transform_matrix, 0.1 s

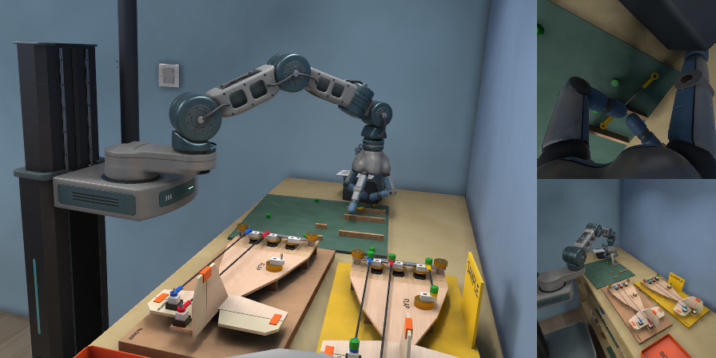R 610 359 832, 0 0 -100, 98 -20 0, 6, tips 0 -13 127, 116 0 145, 0 12 127, -118 0 143. Base. Camera 848 -1126 1254, -34 91 -24, 93 35 4
matrix: 0.198 0.980 -0.002 0.610 0.980 -0.198 -0.002 0.359 -0.002 -0.001 -1.000 0.832; gripper: 0.006; thumb: 0.000 -0.013 0.127; index: 0.116 0.000 0.145; middle: 0.000 0.012 0.127; ring: -0.118 0.000 0.143
base: 0.000 0.000 0.000

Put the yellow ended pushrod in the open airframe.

matrix: 0.198 0.980 -0.001 0.610 0.980 -0.198 -0.002 0.359 -0.002 -0.001 -1.000 0.832; gripper: 0.014; thumb: 0.000 -0.016 0.128; index: 0.124 0.000 0.138; middle: 0.000 0.017 0.128; ring: -0.124 0.000 0.138
